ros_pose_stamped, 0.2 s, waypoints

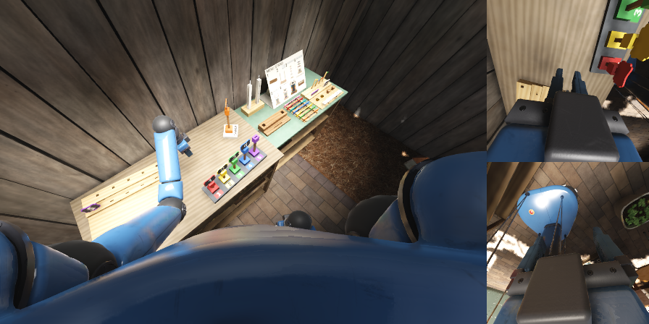R 150 -204 926, 1 0 -100, 0 -100 0, 94. L 563 207 1023, 7 -11 -99, -84 -55 0, 21. Base. Camera 94 -9 1718, 47 -7 -88, -14 -99 0
right_pose: {position: {x: 0.1500, y: -0.2041, z: 0.9256}, orientation: {x: -1.000, y: 0.001, z: -0.003, w: 0.001}}
right_gripper: {position: 0.0940}
left_pose: {position: {x: 0.5629, y: 0.2070, z: 1.0232}, orientation: {x: 0.877, y: -0.476, z: 0.057, w: 0.032}}
left_gripper: {position: 0.0212}
base: {forward: 0.0000, left: 0.0000, turn_left: 0.000}

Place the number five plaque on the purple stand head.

right_pose: {position: {x: 0.1500, y: -0.2042, z: 0.9256}, orientation: {x: -1.000, y: 0.000, z: -0.003, w: 0.000}}
left_pose: {position: {x: 0.5506, y: 0.3057, z: 1.0171}, orientation: {x: 0.877, y: -0.476, z: 0.055, w: 0.028}}
base: {forward: -0.0002, left: -0.0003, turn_left: 0.000}
